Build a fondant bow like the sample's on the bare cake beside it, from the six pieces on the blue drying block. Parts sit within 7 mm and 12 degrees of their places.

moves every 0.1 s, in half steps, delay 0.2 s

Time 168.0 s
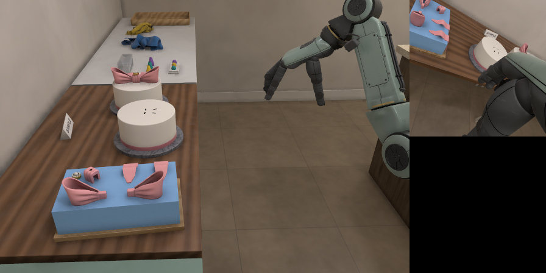C531 R559595466500600500406500534115t519487648i527625649m505626650r484626645e611601406

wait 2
Ri501500500m501500500r500488501
Ri502500500m502500500r500451492
Ri503500500m502500500r502431465
Rm502500500r503444438
Rr504476447
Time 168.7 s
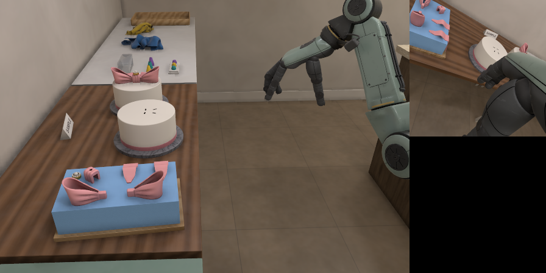C531 R559595466500600500406500534115t519487648i529625649m507626650r483588642e611601406

hold
Rr500499493
Rr500500498
B503500498
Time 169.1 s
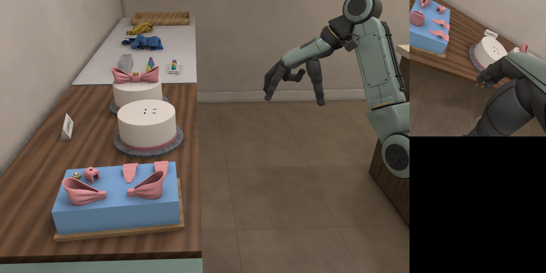C531 R559595466500600500406500534115t519487647i530625649m508626650r487549581e611601406

B511500493
B522500486
B532499480
B541499475
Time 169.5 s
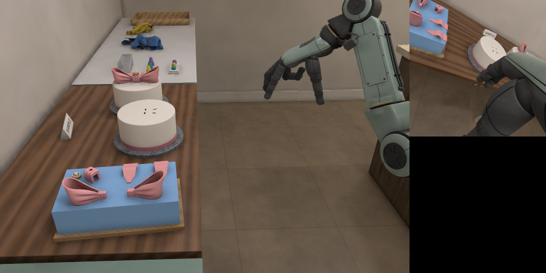C531 R558595469500600500407499536115t519487647i530625649m508626650r487549580e607601408

B548499472
B553499468
R501500501 B556498465
B556498465
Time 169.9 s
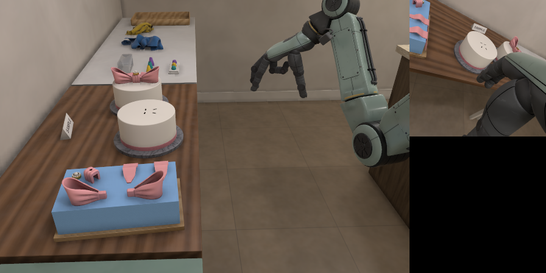C531 R550595483500600500410500543115t519487647i530625649m508626650r487549580e597601416

B554498468
B550499471
B545499474
B537499477
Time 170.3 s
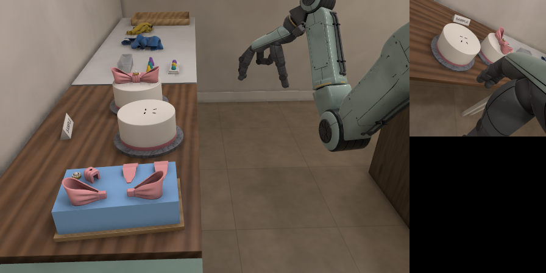C531 R542595503500600500415500552115t519487647i530625649m508626650r487549580e582601431

B527499482
R503498497 B517499490
B507500497
hold
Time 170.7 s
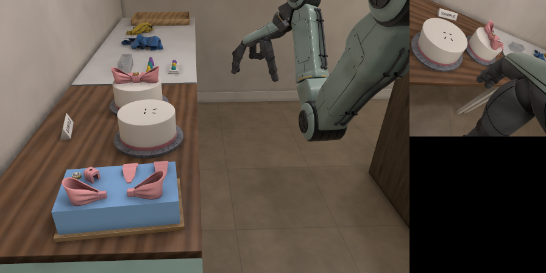C531 R538595515500600500418500558115t519487647i530625649m508626650r487549580e572601443

hold
hold
hold
hold
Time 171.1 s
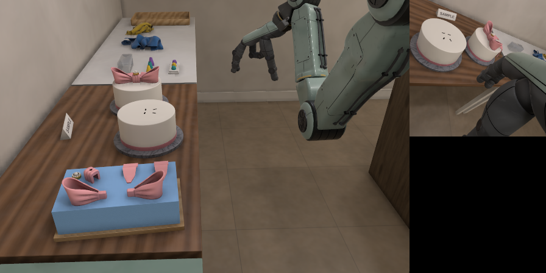C531 R538595514500600500418500558115t519487647i530625649m508626650r487549580e572601443

hold
hold
R488500487500496500500t500502501i500496501m500498500
R471504472501492501500t500505501i500492501m500495500
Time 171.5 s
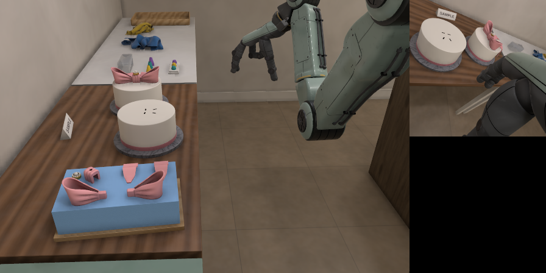C531 R538595515500600500418500558115t519487647i530625649m508626650r487549580e572601443

R452512452501486501500t500508501i500490500m500492500
R437520436500482500500t500510501i500490500m500490500
R429526429499478499500t500509501i500491500m500490500
R428528428497478497500t500506500i500490500m500490500
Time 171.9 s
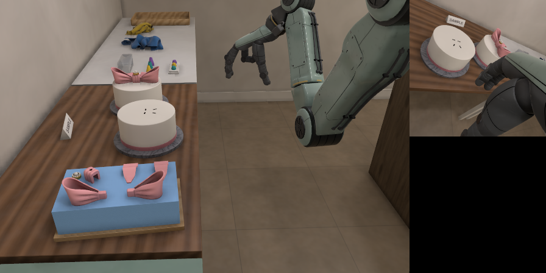C531 R530597507499600501414499551105t519493648i530614650m508619650r487549580e570603439

R429530429497478497500t500504498i500490500m500490500
R428532431497478497500t500503498i500490500m500489500
R428532431499478499500t500506500i500490500m500489500
R429532429499478499500t500509500i500489500m500489500
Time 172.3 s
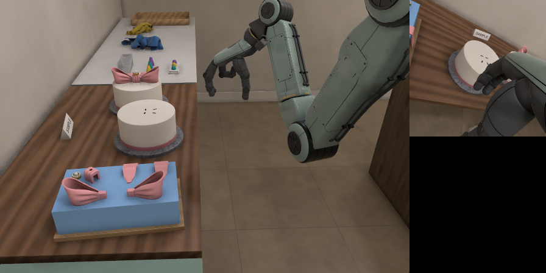C531 R512605489503600500406503534080t520503649i530600650m508603650r487549580e562608428

R429532429499478499500t500510500i500495500m500489500
R429532429500478500500t500511500i500496500m500495500
R429534429499478501500t500511500m500496500
R429534429497478500500t500502500i500497500
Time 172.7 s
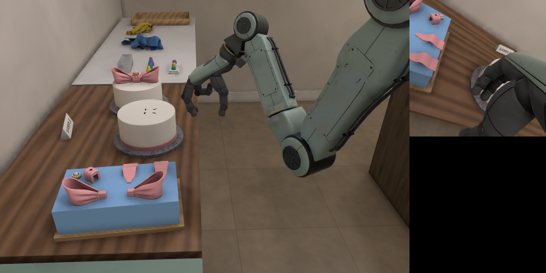C531 R498611475504600500402504519059t520513649i530591650m508591650r487549580e559610421

R431534431499478499500t501512498i500492498m500492498r500500498
R431536431500478500500t500501500i501500500m500499500r500499500
R432536432500480500500i500502500r500500501
R435536437500482500500t499499501m500504501
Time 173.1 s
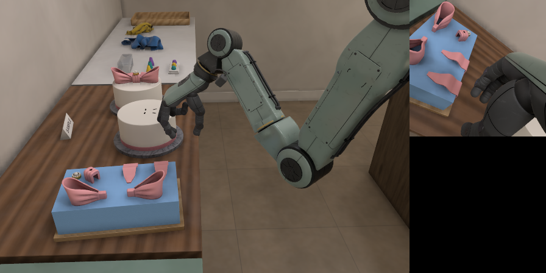C531 R482619459506600500400506502042t520524648i530584649m508585649r487549579e555611413

R450532453499486501500i500501500
R468524469499490501500m500501500
R486512485
hold
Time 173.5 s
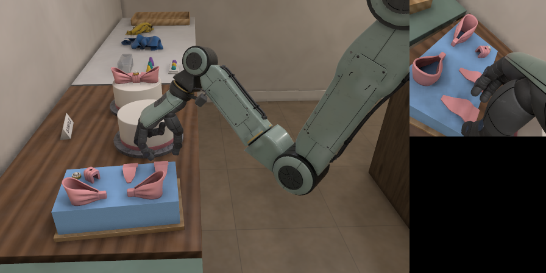C531 R469627446507600501401507488046t519523649i531588650m508589650r487549580e552612408

R500500500
hold
R499502501
R499512501
